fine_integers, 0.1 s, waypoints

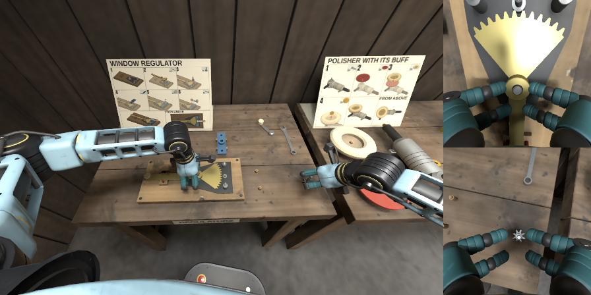R 467 -244 857, 43 20 -88, 41 -91 0, 23, tips 19 -19 109, 19 20 109, -19 20 109, -19 -20 109. L 414 163 825, 5 -6 -100, -98 -20 -4, 24, tips 19 20 108, 19 -20 109, -19 -15 108, -19 16 108. Base. Camera 129 12 1369, 62 11 -77, 17 -99 0
46733,-24351,85733,-28804,-6198,-7309,2266,1857,-1933,10936,1857,1952,10891,-1857,1953,10892,-1857,-1960,10895,41404,16264,82483,24162,-19841,1227,2412,1857,2041,10756,1857,-1991,10869,-1857,-1530,10789,-1857,1580,10754,0,0,0

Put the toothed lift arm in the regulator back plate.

46372,-24829,85595,-28805,-6199,-7311,2277,1857,-1939,10942,1857,1967,10901,-1857,1967,10901,-1857,-1965,10902,41398,16287,82523,24089,-19765,1284,968,1857,1692,10557,1857,-1341,10419,-1857,-1030,10389,-1857,1080,10404,-7,4,-2
